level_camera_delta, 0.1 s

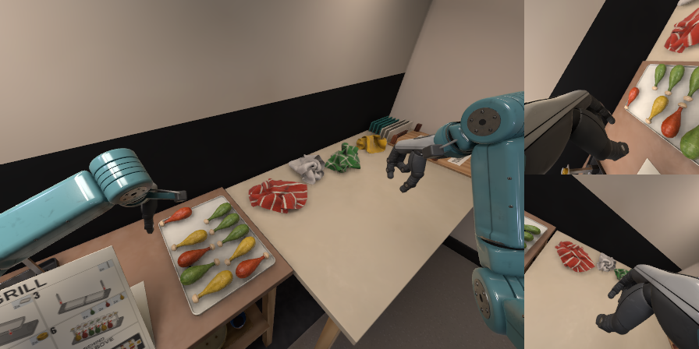R 326 309 397, 1 100 0, -10 0 99, 21, tips 15 22 124, 15 72 125, 6 43 74. L -276 397 352, -16 98 -9, 36 -3 -93, 26, tips 15 -17 125, 15 -73 125, 6 -43 74. Base. Head -6 36. Camera 643, 0 59 81, 100 0 0

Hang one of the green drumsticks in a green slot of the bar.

R500500500500500500499t500500500i500500500m500500500 L535544506499492505494t500495499i500505499m500499500 B500500500
